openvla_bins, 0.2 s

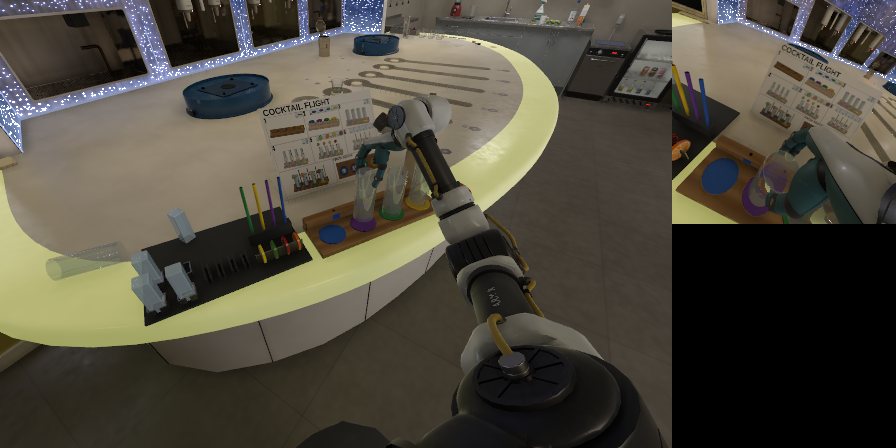R 85 -128 757, -22 80 56, -48 -59 65, 53, tips 15 12 125, 24 80 125, 6 80 125, -10 42 56, -22 42 51. Base. Head -35 41. Camera 595, 0 -74 -67

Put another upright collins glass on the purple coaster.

127 135 134 128 130 125 101 128 128 128 128 128 128 128 128 128 128 128 128 128 128 128 128 128 128 128 128
